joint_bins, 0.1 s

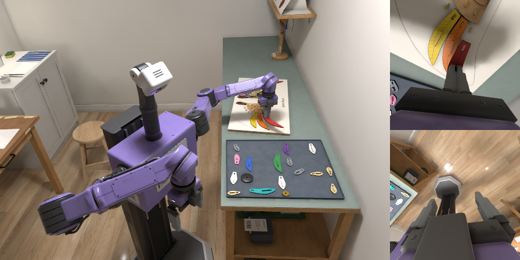R joints 152 51 65 112 -3 -125 100, 376 -196 1151, 0 0 -100, 0 -100 0, 94. L joints 106 124 90 90 35 129 56, 187 713 928, 0 -1 -100, 67 74 0, 5. Torso joints 690. Base. Camera 791 -614 1893, -52 61 -59, 79 61 -6

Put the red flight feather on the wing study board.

128 128 128 128 128 128 128 255 132 127 123 122 128 123 130 0 128 128 128 128
